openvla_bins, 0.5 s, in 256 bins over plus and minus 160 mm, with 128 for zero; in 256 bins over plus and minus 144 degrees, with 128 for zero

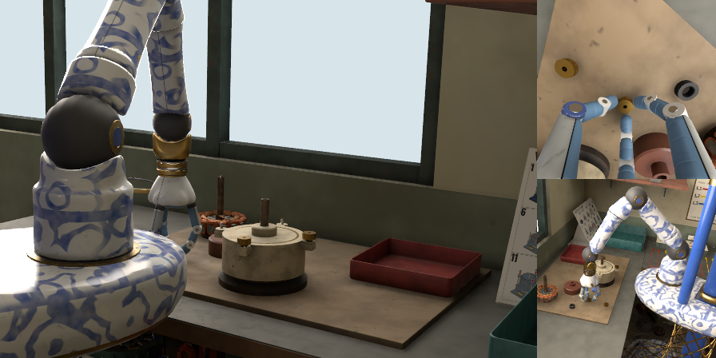R -193 137 1586, -3 98 19, 49 -15 86, 27, tips 0 -23 147, 18 10 146, -19 10 146. Base. Camera 473, 3 -98 -19

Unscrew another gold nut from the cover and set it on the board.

161 72 99 127 156 133 62 128 128 128 128 128 128 128 128 128 128 128 128
